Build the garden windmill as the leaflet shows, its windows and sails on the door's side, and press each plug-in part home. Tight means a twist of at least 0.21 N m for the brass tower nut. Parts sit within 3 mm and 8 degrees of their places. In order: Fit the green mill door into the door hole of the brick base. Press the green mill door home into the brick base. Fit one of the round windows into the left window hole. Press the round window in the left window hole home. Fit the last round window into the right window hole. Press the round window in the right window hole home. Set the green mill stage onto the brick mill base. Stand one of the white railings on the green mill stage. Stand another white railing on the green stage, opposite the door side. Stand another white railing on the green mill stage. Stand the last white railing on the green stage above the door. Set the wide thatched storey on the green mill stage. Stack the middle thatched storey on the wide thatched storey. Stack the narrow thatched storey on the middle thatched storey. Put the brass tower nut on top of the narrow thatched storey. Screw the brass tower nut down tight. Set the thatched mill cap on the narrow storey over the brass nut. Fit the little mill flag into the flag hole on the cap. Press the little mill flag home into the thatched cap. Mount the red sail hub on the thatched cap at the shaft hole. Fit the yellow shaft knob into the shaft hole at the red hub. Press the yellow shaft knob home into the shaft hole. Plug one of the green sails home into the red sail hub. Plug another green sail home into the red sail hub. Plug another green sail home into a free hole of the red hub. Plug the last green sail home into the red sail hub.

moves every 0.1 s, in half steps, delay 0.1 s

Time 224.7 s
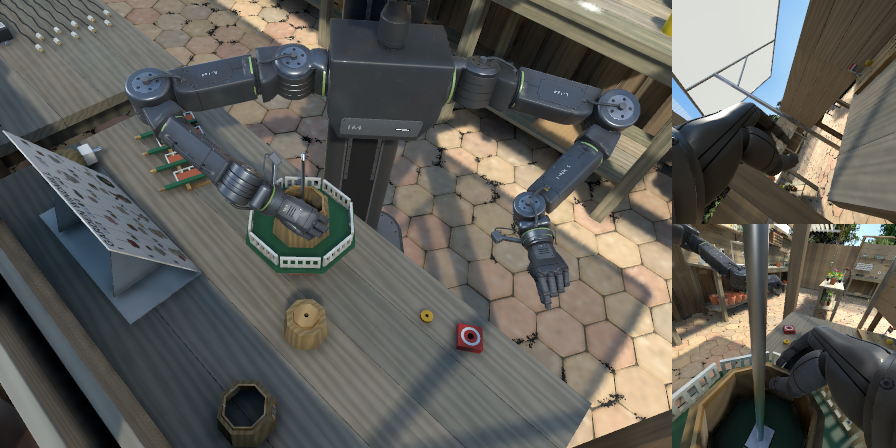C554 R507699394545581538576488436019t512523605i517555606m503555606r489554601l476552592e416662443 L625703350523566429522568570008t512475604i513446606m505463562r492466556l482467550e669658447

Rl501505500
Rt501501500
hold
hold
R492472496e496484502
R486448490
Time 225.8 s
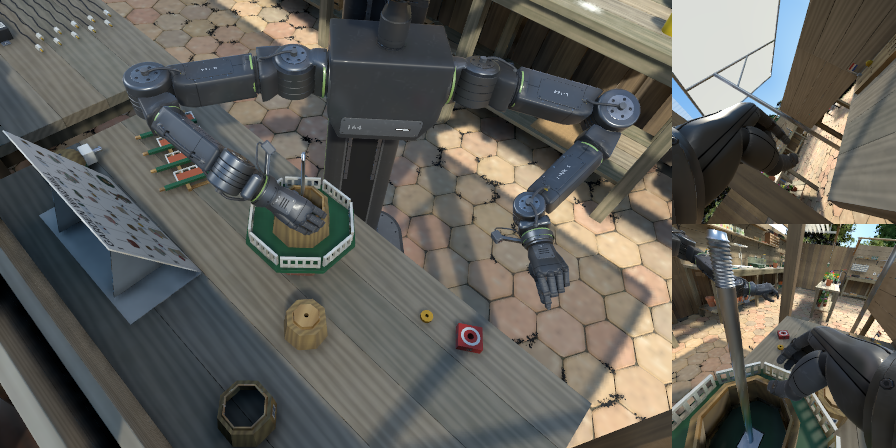C554 R503689390546581537574488434025t513520605i518558606m503558606r490559602l477560592e415658443 L625703350523566429522568570008t512475604i513446606m505463562r492466556l482467550e669658447

R465512424500538500500
R457528405500550500500
R451534391500558500500
R447538383498562500500
R447540379498564500500
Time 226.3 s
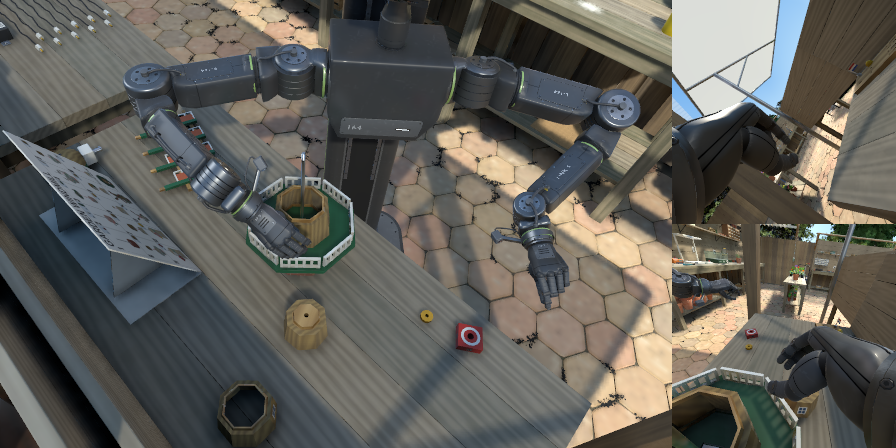C554 R496691373554581523553489416026t513520605i518559606m503559606r489559602l477560592e416659442 L625703350523566429522568570008t512475604i513446606m505463562r492466556l482467550e669658447

R447540379498566502500
R447542379500566502500
R448540377498566502500e521504450
R448540377498566500500
R450538377498566502500
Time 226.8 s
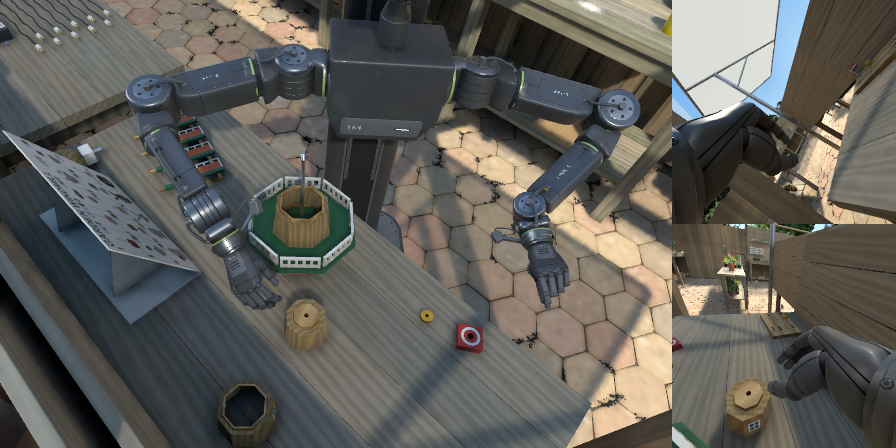C554 R485700347559581497510490401026t513520605i518559606m503559606r489559602l477560592e418661435 L625703350523566429522568570008t512475604i513446606m505463562r492466556l482467550e669658447

R450538377498566502500
R450538377498566502500
R450538377498566502500
R452540377498568502500
R453540379498566502500e579534415
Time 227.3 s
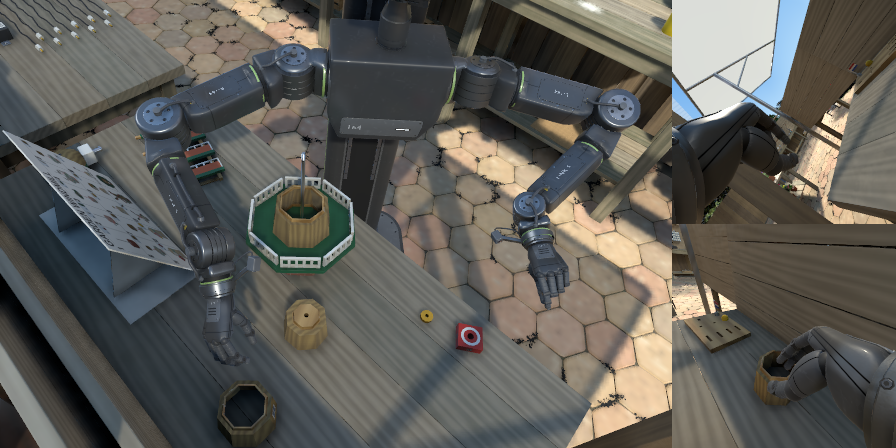C554 R474708320551581472465490407026t513520605i518559606m503559606r489559602l477560592e426665421 L625703350523566429522568570008t512475604i513446606m505463562r492466556l482467550e669658447

R459534393498560502500
R467528414498548502500
R479516446498532502500
R488508474
hold
